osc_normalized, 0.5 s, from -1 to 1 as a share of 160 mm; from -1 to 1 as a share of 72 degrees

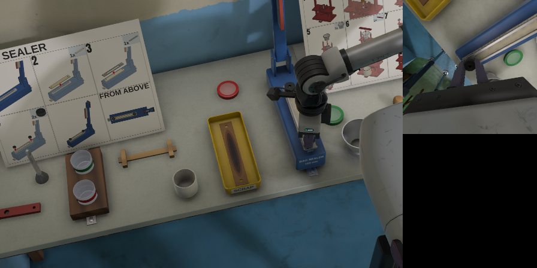R 575 162 96, 1 1 -100, 94 -33 0, 23. Camera -313 453 1384, 60 -3 -80, -19 -98 -10

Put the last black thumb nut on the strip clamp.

[0.002, 0.001, -0.001, 0.003, 0.004, -0.789, 1.00]
